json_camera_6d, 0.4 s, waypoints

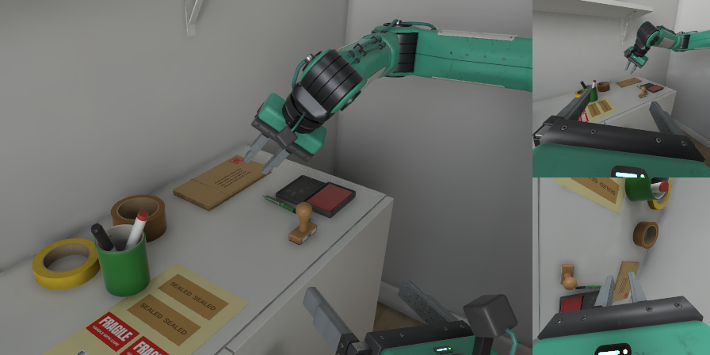R -12 -29 863, -52 54 67, -82 -53 -21, 27. L 101 124 509, -39 -39 83, 90 3 44, 110. Camera 582, 1 -87 -49
{"right": {"position": [-0.012, -0.029, 0.863], "rotation": [-0.243, 0.655, -0.715, -0.821, -0.531, -0.208], "gripper": 0.027}, "left": {"position": [0.101, 0.124, 0.509], "rotation": [0.198, -0.918, -0.342, 0.899, 0.032, 0.436], "gripper": 0.110}}

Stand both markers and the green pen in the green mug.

{"right": {"position": [0.036, -0.035, 0.899], "rotation": [0.110, 0.844, -0.525, -0.839, -0.204, -0.505], "gripper": 0.024}, "left": {"position": [0.101, 0.124, 0.509], "rotation": [0.199, -0.918, -0.342, 0.899, 0.033, 0.437], "gripper": 0.110}}
